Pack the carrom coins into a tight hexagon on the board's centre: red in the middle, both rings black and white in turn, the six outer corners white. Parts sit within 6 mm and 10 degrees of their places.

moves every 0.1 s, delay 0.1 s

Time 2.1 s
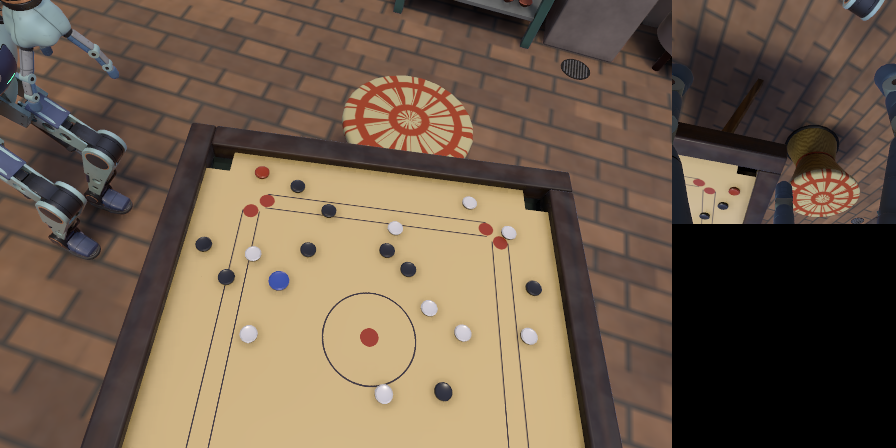C560 R387656413500600500534500594142t500418647i571541647m429541647e332533443

hold
Rt500508503i497498502m503498502
Rt500537510i482492507m517490507
Rt500568507i463482510m536479510
Rt500589489i452477507m546473507
Rt500576476i457479502m541476502
Rt500544479i474487499m525485499
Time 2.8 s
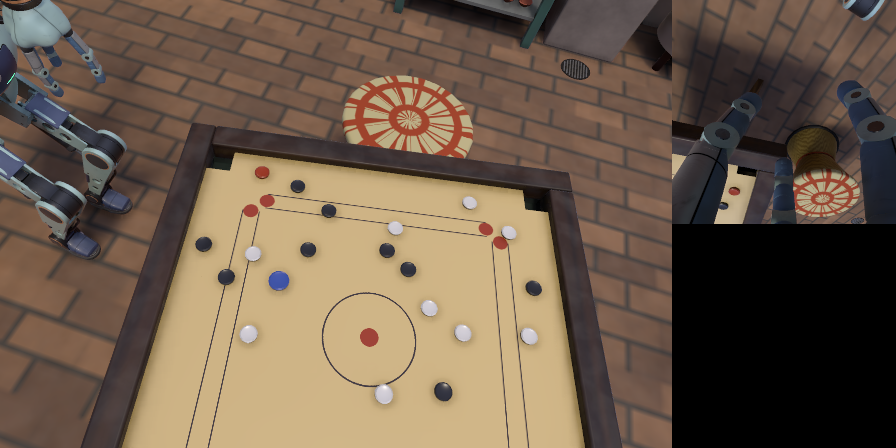C560 R387656412500600500534500594036t500501650i532522657m467519657e332533443

Ri492496499m507495499
Rt500505496i498498499m502499499
Rt500496502i493494491m508495491
Rt500481511i496494474m506497474
Rt500472514i503497458m499501458
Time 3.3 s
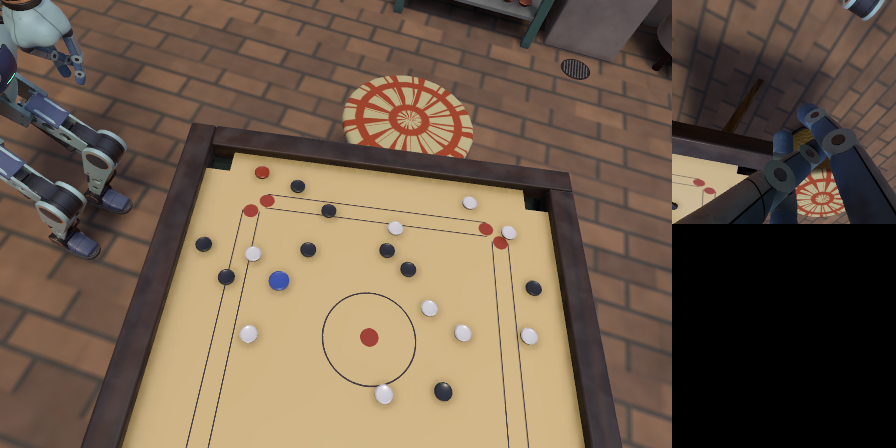C560 R387656412500600500534500594020t500527635i509509651m489506651e332533443

Rt500480508i507501466m495504466
Ri504504476m496505479
Rt500492503i503503493m498503493
Rt500495502i503502497m497502497
Ri502501498m498501496
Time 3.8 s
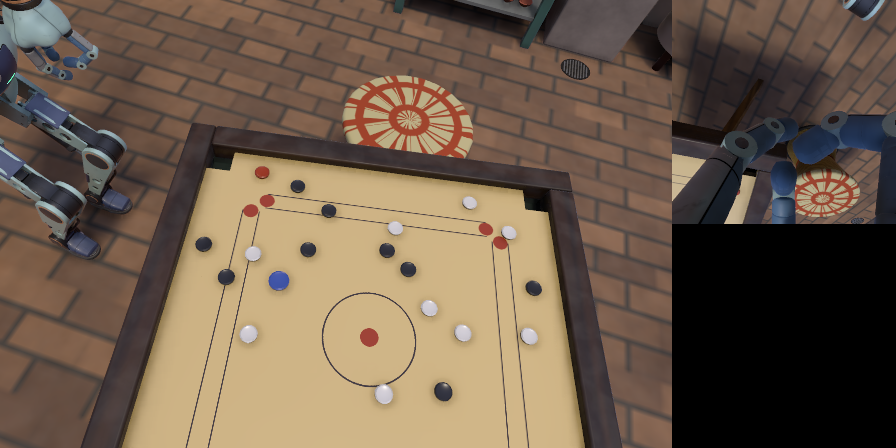C560 R387656412500600500534500594009t500504645i515508610m485508612e332533443

R500502500m499501497
R500508500t500499500e501508500
R500517500e501516500
R500523500e502522499
R501525500e504522499
